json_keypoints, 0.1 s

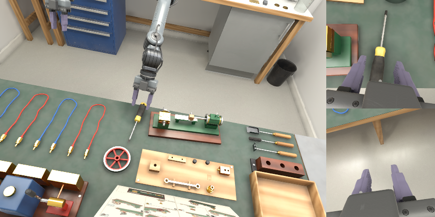R 357 -280 198, 42 0 -91, 0 -100 0, 40. L 607 187 75, 54 -5 -84, -9 -100 0, 55. Base. Camera 1140 293 768, -61 -1 -79, -18 98 13
{"right": {"points": [306.9, -280.2, 307.0, 357.5, -250.0, 198.3, 357.4, -309.8, 198.1]}, "left": {"points": [542.0, 192.2, 175.6, 604.0, 149.4, 75.0, 610.5, 223.8, 75.0]}, "base": [0.0, 0.0, 0.000]}

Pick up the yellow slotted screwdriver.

{"right": {"points": [306.9, -280.1, 297.1, 357.5, -250.0, 188.3, 357.4, -309.8, 188.1]}, "left": {"points": [542.2, 193.3, 165.7, 604.1, 150.4, 65.1, 610.5, 224.8, 65.0]}, "base": [0.2, 0.2, 0.000]}
